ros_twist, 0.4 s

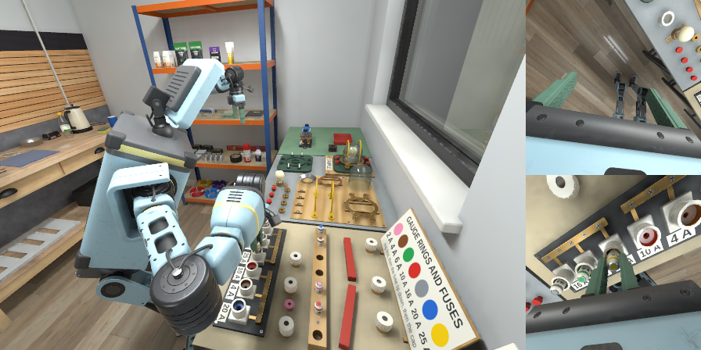R 322 -344 928, 1 0 -100, -79 -61 -1, 19. L 479 282 1157, 0 0 -100, 0 -100 0, 110. Base. Camera 164 -874 1461, 30 83 -47, 93 -37 -6

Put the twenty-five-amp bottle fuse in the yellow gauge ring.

right_twist: {linear: {x: -0.002, y: 0.000, z: -0.047}, angular: {x: 0.00, y: -0.01, z: 0.00}}
right_gripper: {position: 0.000}
left_twist: {linear: {x: 0.000, y: 0.000, z: 0.000}, angular: {x: 0.00, y: 0.00, z: 0.00}}
left_gripper: {position: 0.110}
cmd_vel: {linear: {x: 0.000, y: 0.000}, angular: {z: 0.000}}
